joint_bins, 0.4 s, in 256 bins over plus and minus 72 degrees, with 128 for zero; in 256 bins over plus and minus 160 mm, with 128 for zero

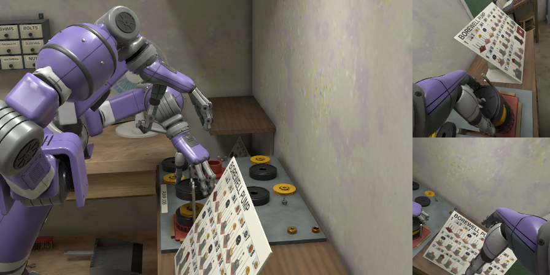R joints 37 123 50 113 118 -88 45, 378 -243 392, 0 0 -100, 100 0 0, 96, tips 15 -12 123, 21 106 124, 4 106 125, -13 107 122. L joints 132 44 -83 133 77 -69 47, 420 17 136, -1 0 -100, -69 72 1, 89, tips 15 4 125, 24 -101 126, 6 -100 125, -10 -42 56. Torso joints 295. Base. Camera 344 -1233 707, 9 94 -33, 99 -10 -3

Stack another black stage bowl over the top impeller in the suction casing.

128 128 128 129 128 128 128 255 128 128 128 128 128 128 128 128 128 128 128 128 117 129 122 131 112 132 131 197 128 128 128 128 128 128 128 128 128 128 128 128 130 128 128 128
